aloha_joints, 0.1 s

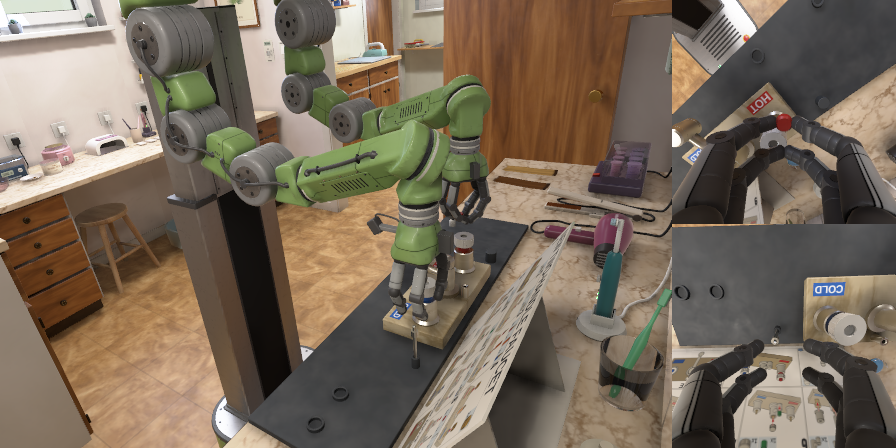R joints -2 4 51 54 127 139 39, 552 -185 148, 0 0 -100, 1 100 0, 43, tips 19 -29 147, 18 30 147, -18 29 146, -18 -29 147. L joints -9 -9 66 52 126 139 6, 511 128 156, 0 0 -100, 65 76 0, 13, tips 18 14 146, 18 -15 146, -18 -4 143, -18 7 143. Torso joints 788. Base. Camera 816 -739 593, -54 72 -43, 82 56 -10
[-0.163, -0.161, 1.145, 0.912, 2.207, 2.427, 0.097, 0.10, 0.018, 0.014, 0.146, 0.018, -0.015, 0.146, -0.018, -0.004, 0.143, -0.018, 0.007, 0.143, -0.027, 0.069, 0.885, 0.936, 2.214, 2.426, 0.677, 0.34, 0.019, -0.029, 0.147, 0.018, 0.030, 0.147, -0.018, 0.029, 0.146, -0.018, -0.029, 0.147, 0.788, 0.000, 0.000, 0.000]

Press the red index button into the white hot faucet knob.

[-0.225, -0.028, 1.077, 0.850, 2.214, 2.424, 0.163, 0.00, 0.018, 0.000, 0.140, 0.018, 0.006, 0.136, -0.018, 0.007, 0.136, -0.018, -0.005, 0.137, -0.001, 0.107, 0.805, 0.939, 2.270, 2.339, 0.712, 0.34, 0.019, -0.029, 0.147, 0.018, 0.030, 0.147, -0.018, 0.029, 0.146, -0.018, -0.029, 0.147, 0.788, 0.000, 0.000, 0.000]
